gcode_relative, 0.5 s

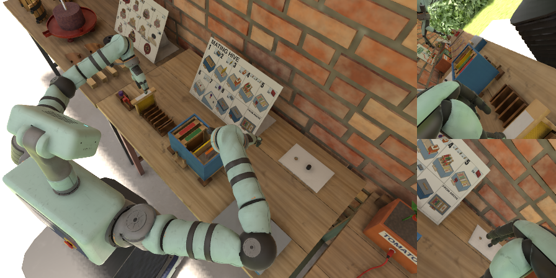R 476 -335 257, 0 0 -100, 92 -38 0, 81, tips 13 -10 103, 18 89 104, 3 90 105. L 566 217 154, -1 -1 -100, 24 97 -2, 20, tips 13 -16 104, 13 -61 105, 5 -36 63. Base. Camera 14 -480 1071, 45 28 -85, 53 -85 0

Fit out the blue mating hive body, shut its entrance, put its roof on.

T2 G91 G1 X1.4 Y4.3 Z-6.0 A0.2 B0.0 C-0.9 S16.7
T2 M100 (thumb) 0.1 -0.7 1.1
T2 M100 (index) 0.1 -1.0 0.1
